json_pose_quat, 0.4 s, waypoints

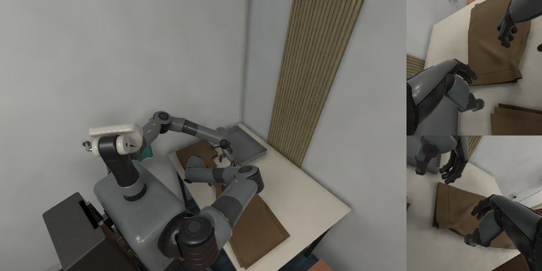R 463 55 98, -1 -1 -100, 65 -76 0, 52, tips 17 12 124, 27 81 125, 6 82 125, -16 81 121. L 615 110 104, -8 31 -95, -18 93 32, 52, tips 16 -13 123, 27 -81 124, 6 -81 124, -16 -81 121. Base. Camera -23 -399 1034, 52 56 -64, 69 -72 -8
{"right": {"position": [0.463, 0.055, 0.098], "rotation": [0.004, 0.939, 0.344, -0.004], "gripper": 0.052, "thumb": [0.017, 0.012, 0.124], "index": [0.027, 0.081, 0.125], "middle": [0.006, 0.082, 0.125], "ring": [-0.016, 0.081, 0.121]}, "left": {"position": [0.615, 0.110, 0.104], "rotation": [0.025, 0.097, -0.982, -0.161], "gripper": 0.052, "thumb": [0.016, -0.013, 0.123], "index": [0.027, -0.081, 0.124], "middle": [0.006, -0.081, 0.124], "ring": [-0.016, -0.081, 0.121]}, "base": [0.000, 0.000, 0.000]}

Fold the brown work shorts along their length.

{"right": {"position": [0.520, 0.113, 0.059], "rotation": [0.032, 0.977, 0.212, 0.004], "gripper": 0.053}, "left": {"position": [0.636, 0.072, 0.055], "rotation": [0.006, 0.048, -0.998, 0.026], "thumb": [0.016, -0.012, 0.123], "index": [0.026, -0.081, 0.124], "ring": [-0.016, -0.082, 0.121]}}
